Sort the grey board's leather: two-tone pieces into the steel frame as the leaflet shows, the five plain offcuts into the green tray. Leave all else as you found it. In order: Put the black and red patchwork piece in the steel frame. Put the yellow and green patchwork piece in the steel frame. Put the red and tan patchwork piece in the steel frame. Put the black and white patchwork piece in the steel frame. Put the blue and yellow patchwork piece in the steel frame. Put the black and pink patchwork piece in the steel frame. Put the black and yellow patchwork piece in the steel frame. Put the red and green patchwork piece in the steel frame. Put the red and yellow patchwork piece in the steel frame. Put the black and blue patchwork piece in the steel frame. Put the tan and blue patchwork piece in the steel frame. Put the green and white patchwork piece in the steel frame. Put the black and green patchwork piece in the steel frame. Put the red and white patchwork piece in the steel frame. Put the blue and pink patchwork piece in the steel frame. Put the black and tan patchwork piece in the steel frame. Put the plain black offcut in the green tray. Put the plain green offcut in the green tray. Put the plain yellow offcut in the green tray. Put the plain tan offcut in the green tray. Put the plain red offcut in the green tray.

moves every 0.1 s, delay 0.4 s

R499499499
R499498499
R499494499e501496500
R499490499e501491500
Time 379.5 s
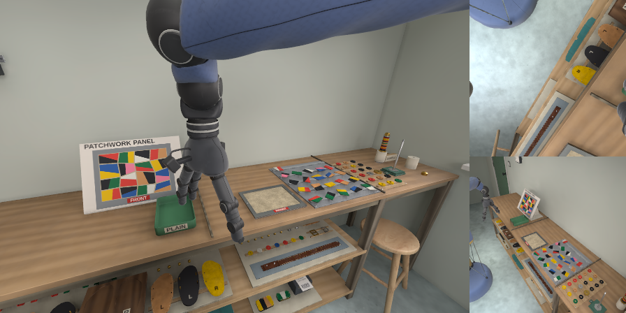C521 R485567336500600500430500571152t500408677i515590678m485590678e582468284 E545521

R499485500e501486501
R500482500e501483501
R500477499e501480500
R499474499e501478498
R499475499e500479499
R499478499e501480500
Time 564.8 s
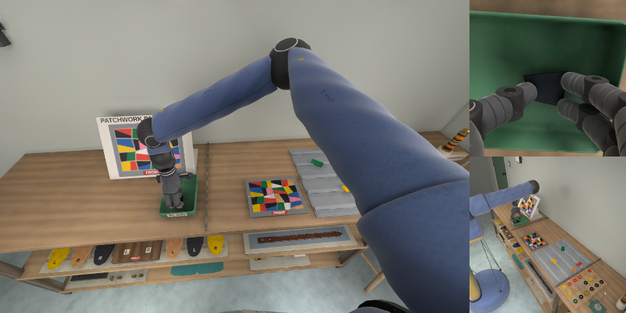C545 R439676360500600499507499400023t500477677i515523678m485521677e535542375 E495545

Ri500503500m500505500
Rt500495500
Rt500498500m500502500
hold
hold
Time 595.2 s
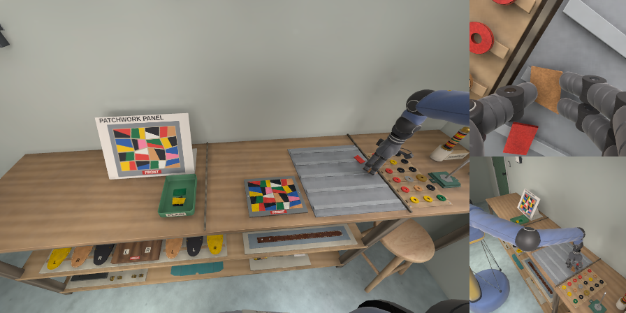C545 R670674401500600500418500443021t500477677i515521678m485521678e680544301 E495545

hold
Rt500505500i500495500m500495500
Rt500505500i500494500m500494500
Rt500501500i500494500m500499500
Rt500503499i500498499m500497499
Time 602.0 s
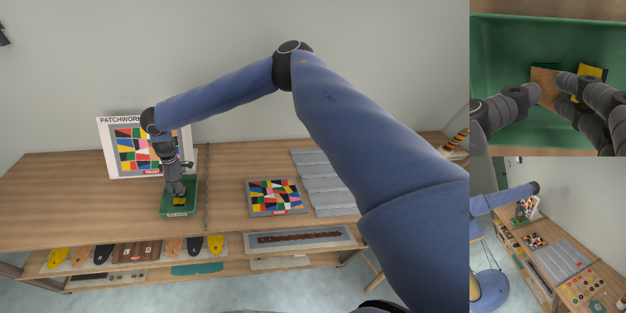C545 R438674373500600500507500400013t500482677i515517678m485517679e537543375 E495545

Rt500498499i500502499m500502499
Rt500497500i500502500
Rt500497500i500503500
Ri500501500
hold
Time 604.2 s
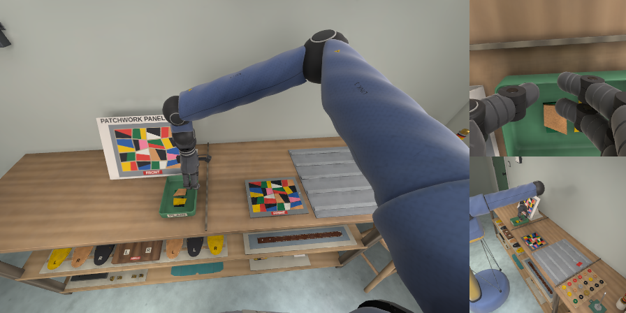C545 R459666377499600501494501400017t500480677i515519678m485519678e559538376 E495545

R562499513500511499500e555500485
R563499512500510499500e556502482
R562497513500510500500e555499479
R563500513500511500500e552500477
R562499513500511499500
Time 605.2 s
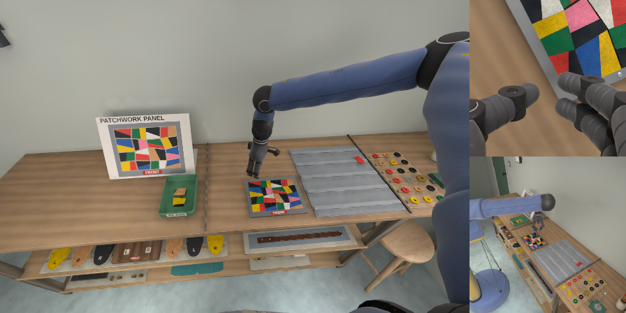C545 R528665392499600500455500411017t500480677i515519678m485519678e622536360 E495545

R562498513500510499500e534503472
R562498513500510499500e529502474
R562499512500511499500e528505474
R562498512501511499500e525504475
R563498513501511499500e523504476
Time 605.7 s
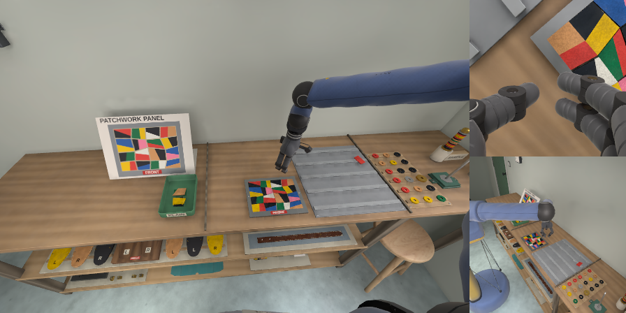C545 R563665400499600500437499422017t500480677i515519678m485519678e646537344 E495545

R562498513500511499500e519504479
R562498512500511499500e516503481
R562498513501511499500e514505483
R561498513501510499500e511505487
R562498513500510499500e509505489
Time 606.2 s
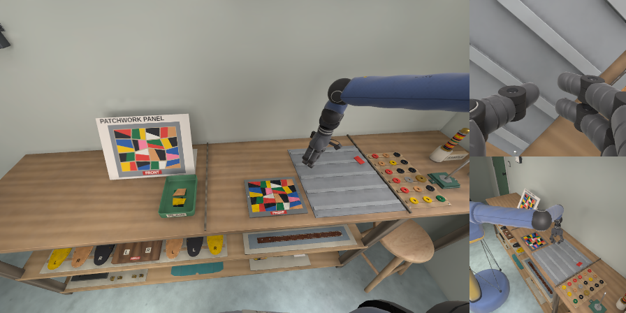C545 R598666407500600500423500436017t500480677i515519678m485519678e661539329 E495545

R562499512500511499500e505505494
R562499512501511499500e504505495
R559500512501510499500e501504499
R554503511501510499500
R539504508501507499500
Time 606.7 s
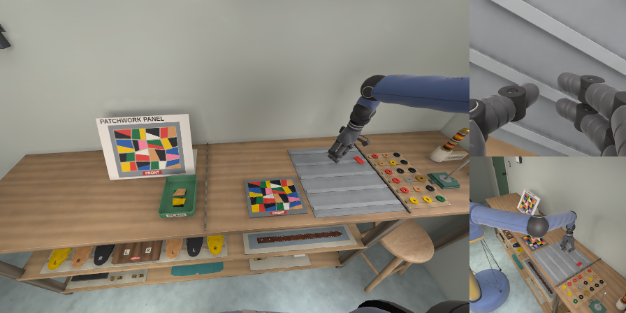C545 R632666415499600500412499453017t500480677i515519678m485519678e668540319 E495545

R524503504500504499500
R510500502
hold
hold
hold
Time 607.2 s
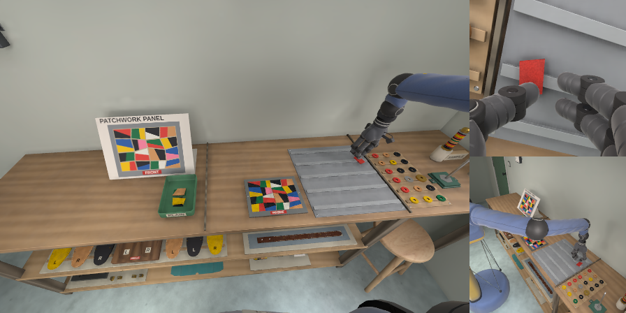C545 R662667421499600500405499470017t500480677i515519678m485519678e669542318 E495545

hold
R499499499
R499502499
R499507499
R500511499
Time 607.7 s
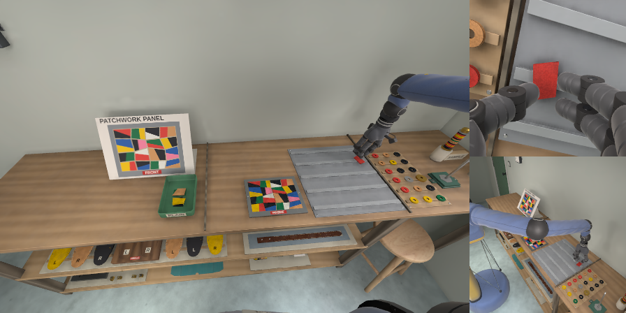C545 R665668422500600500404500471017t500480677i515519678m485519678e669543319 E495545

R500513500
R499511500
R498507499
R498503499
R499500498
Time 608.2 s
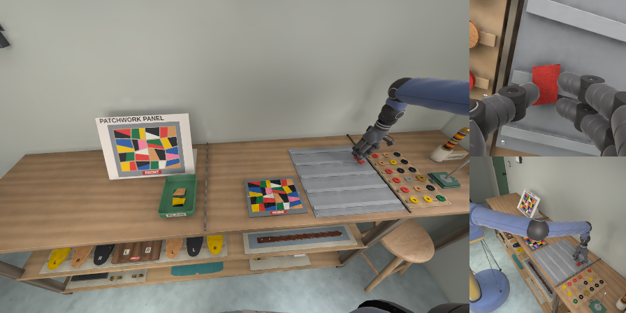C545 R666672422500600500404500471017t500480677i515519678m485519678e669544319 E495545

hold
hold
R499499499t500505500i500496500m500496500
hold
Rt500505500i500496500m500496500
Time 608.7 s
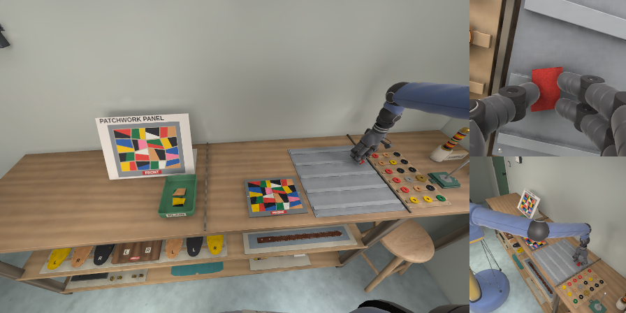C545 R666676422500600500404500471017t500480677i515519678m485519678e668547320 E495545

Rt500506500i500495500m500495500
Rt500502500i500499500m500501500
Rt500504498i500497499m500497499
Rt500507496i500495497m500495497
Rt500510496i500492497m500492497
Rt500510496
hold
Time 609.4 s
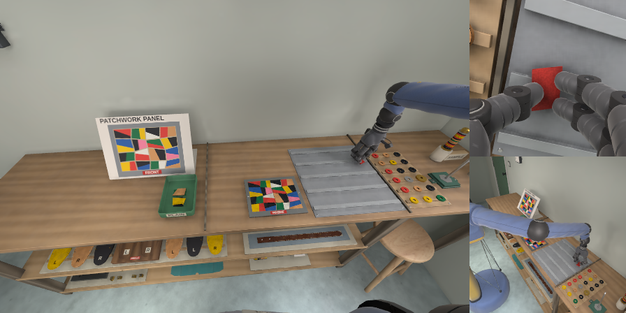C545 R666675422500600500404500471010t500484677i515517678m485517678e668546320 E495545

hold
R499493498
R498486498
R491480497501499500500
R480479494500497500500e501491498
R464480488500494500500e500490499
R449481486500492500500e500492499
R441488483500490500500e499496501
R437495483499489500500e495498507
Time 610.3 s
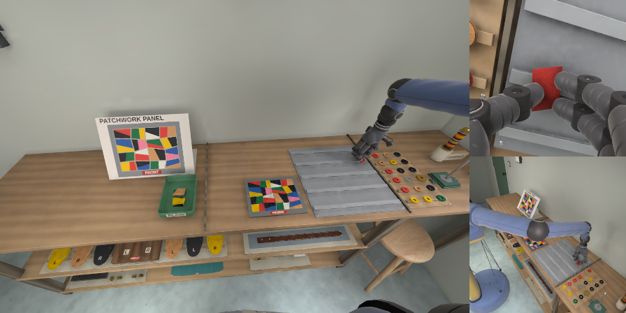C545 R664671421500600501405500470010t500484676i515516678m485516678e669545318 E495545

R435499482499489501500e492499511
R436499482499489501500e492499511
R436498482499489501500e489501515
R435498482500490500500e486498518
R435499482500489501500
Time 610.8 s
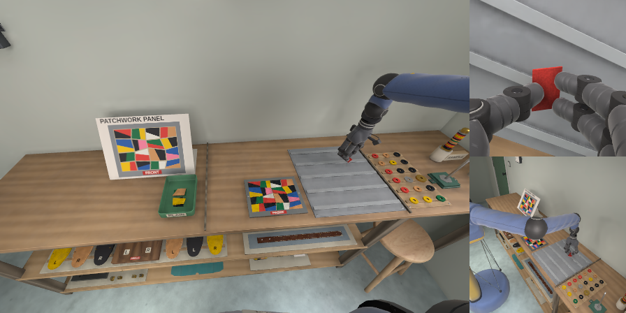C545 R637664414501600501411501455010t500484676i515516678m485516678e670540317 E495545

R435499482499489501500
R435498482499489501500e478498525
R436499482499489501500
R437499482500490501500
R437499481500490500500e473500527
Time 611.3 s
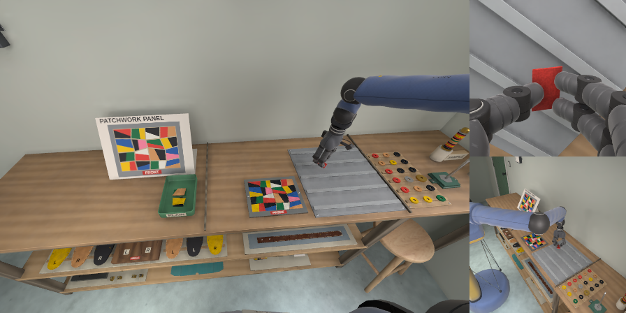C545 R603664405501600501421501438010t500484676i515516678m485516678e664538325 E495545

R435498482500489500500e467497530
R436498482499489501500e466499529
R436499482499489501500e463502529
R437499482500489501500e459503529
R436499482500490500500e456501529
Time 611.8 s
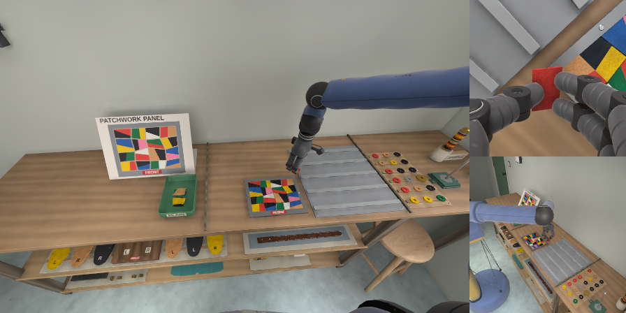C545 R568664395501600501436501424010t500484676i515516678m485516678e650537340 E495545

R436498482500490500500e453501528
R435499482500489500500e450503527
R436498482500489501500e448502524
R436499481500489501500
R436499481500489501500
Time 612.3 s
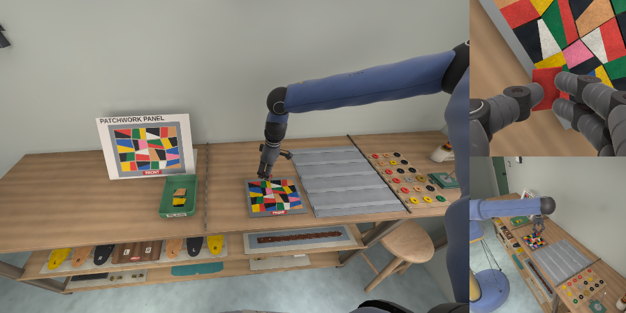C545 R533664386500600500452501412010t500484676i515516678m485516678e627536357 E495545

R437498482500489500500e443504518
R437498482500490500500e441502515
R436499481500490501500e440502511
R437500482500489501500
R436498482500489501500
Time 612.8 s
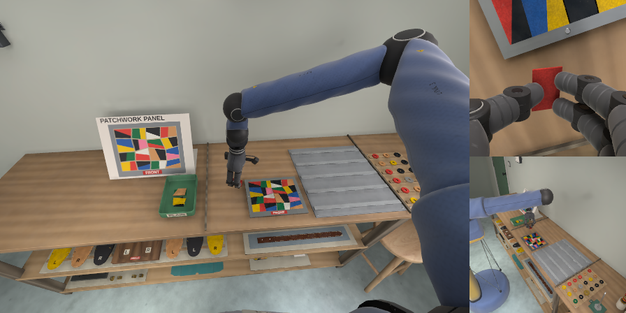C545 R499665376500600500472500404010t500484676i515516678m485516678e597537370 E495545

R437498482500490500500
R439499482500490500500e440503500
R444499484500490501500e446500497
R459499488500493501500e463502497
R475499492501496501500
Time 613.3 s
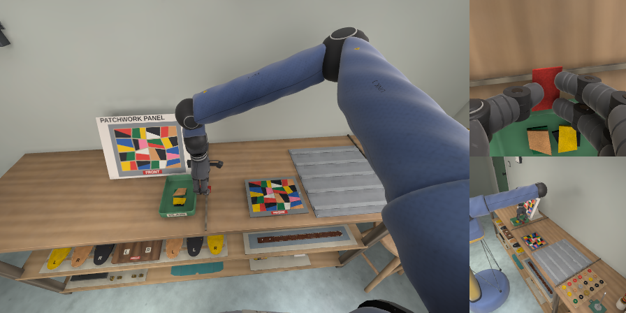C545 R464664367500600500492500400010t500484676i515516678m485516678e563537376 E495545

R489499496
hold
hold
R499504499
R499510499
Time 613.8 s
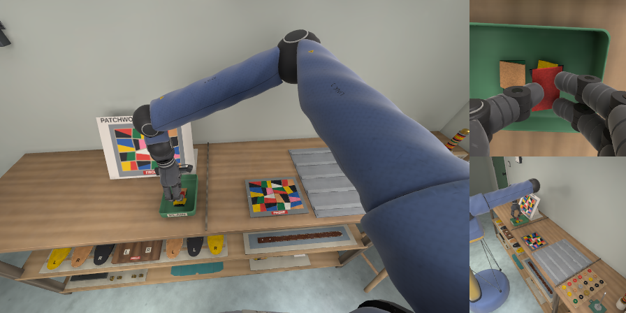C545 R440664361500600500506500400010t500484676i515516678m485516678e539538375 E495545

R499515499
R499517499
R500517499
R500514499
R499508499
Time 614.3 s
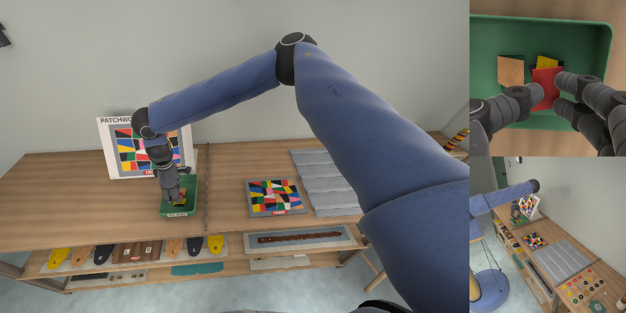C545 R439667360500600500507500400010t500484676i515516678m485516678e537540375 E495545

R499504499
Rt500506497i500495498m500495498
R499500499t500500499i500499499m500499499
Rt500496500i500502500m500502500
Rt500495500i500503500m500503500
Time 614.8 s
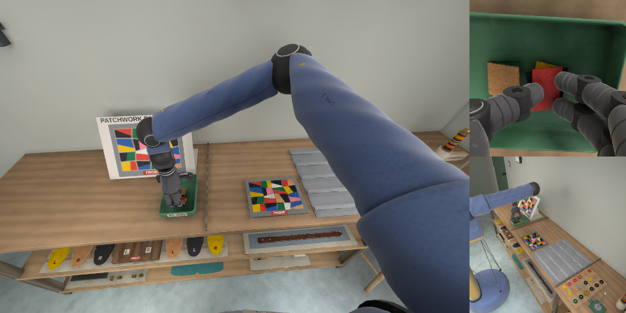C545 R439675360500600500507500400010t500484676i515516678m485516678e536546375 E495545

hold
hold
hold
hold
R500492499t500501500
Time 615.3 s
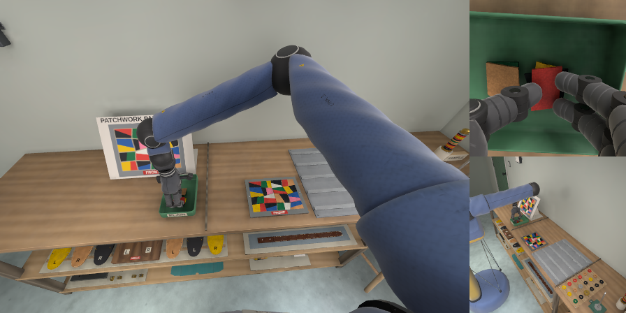C545 R439676360500600500507500400013t500481676i515517678m485517678e536546375 E495545

R500483498
R499473498
R500466498t500495500i500505500m500505500e504478499
R501462495t500487500i500513500m500513500e502468497
R503462488t500479500i500521500m500521500e500456494
R508465479t500474500i500526500m500526500e504460494
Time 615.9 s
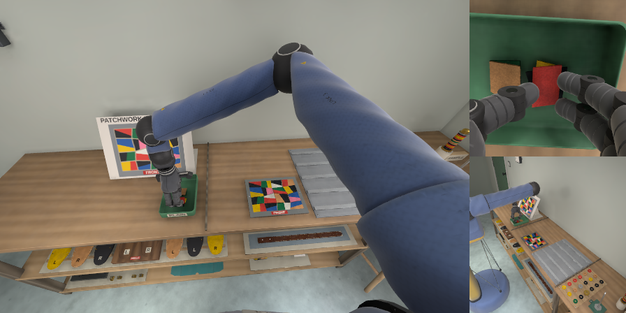C545 R439672360499600501507501400017t500480676i515519678m485519678e537544375 E495545

R512468472t500473500i500528500m500528500e509473496
R513474468t500472500i500528500m500528500e510485498
R514479466t500472500i500528500m500528500e508488498
R511486472t500472500i500527500m500527500
R507492480t500473500i500528500m500526500
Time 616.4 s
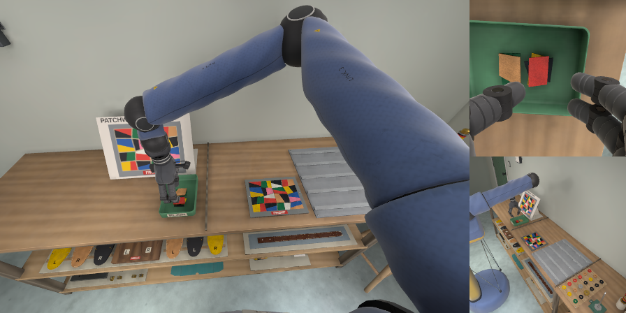C545 R441653355499600501507501400054t500461677i515537678m485537678e539525373 E495545

R503496489t500484500i500519499m500515500
Rm500511499
Rt500495499
Rt500497500
Rt500498500
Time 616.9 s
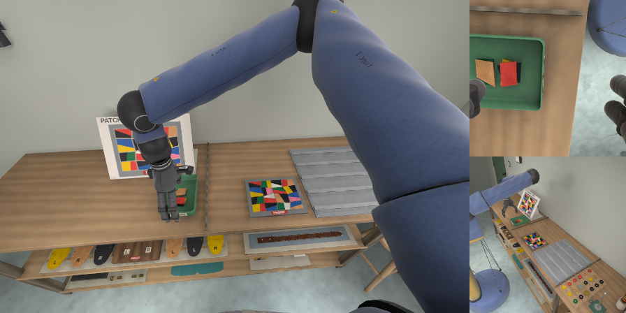C545 R447643341499600501507501400140t500417677i515581679m485580679e542518372 E495545

R499499498t500501500
hold
hold
hold
hold
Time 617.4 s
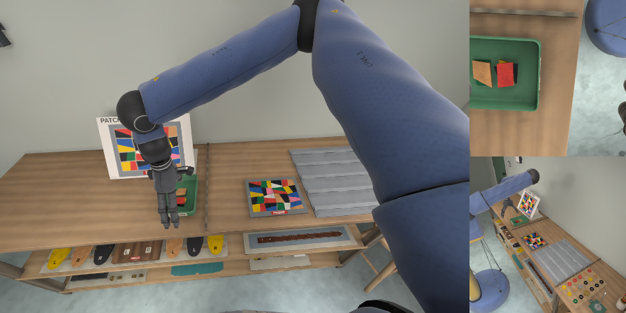C545 R448643340500600500507500400152t500407677i515590678m485591678e543518372 E495545

hold
hold
hold
hold
hold
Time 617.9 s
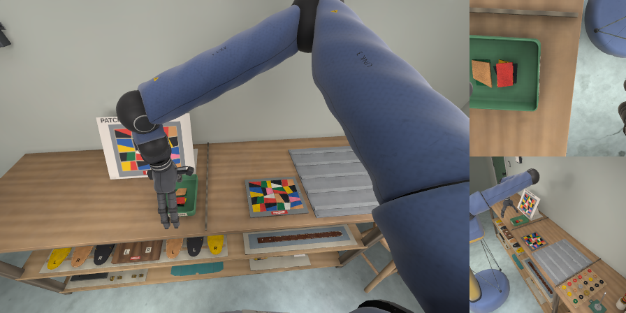C545 R448643340500600500507500400152t500408677i515590678m485591678e543518372 E495545

hold
hold
hold
hold
hold
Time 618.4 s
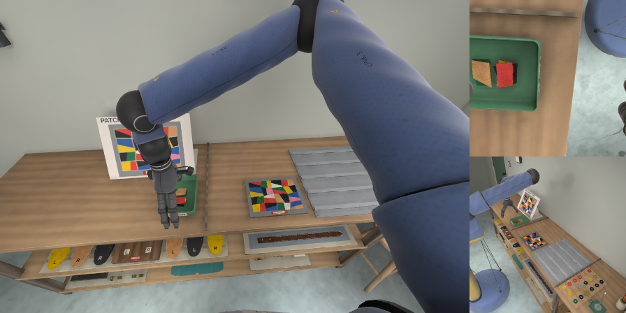C545 R448643340500600500507500400152t500408677i515590678m485591678e543518372 E495545

done
